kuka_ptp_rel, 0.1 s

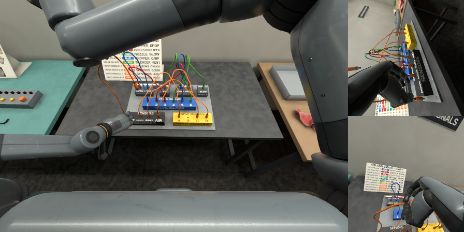R joints 117 22 -88 97 73 -80 135, 533 207 447, 16 31 -94, 90 -43 1, 0, tips 17 37 108, 24 51 109, 6 45 63, -14 42 56. L joints 51 89 -108 120 -55 -32 81, 458 246 134, 62 28 -73, -45 89 -5, 25, tips 17 -26 123, 25 -67 125, 6 -67 125, -14 -68 121. Torso joints 773. Base. Head 0 57. Camera 120 0 714, 54 0 -84, 0 -100 0

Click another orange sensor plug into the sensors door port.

R: PTP_REL {A1 0.04, A2 -0.03, A3 0.11, A4 -0.28, A5 0.13, A6 -0.02, A7 -0.28}
L: PTP_REL {A1 1.24, A2 -1.45, A3 -0.21, A4 -1.42, A5 3.74, A6 0.72, A7 -3.21}
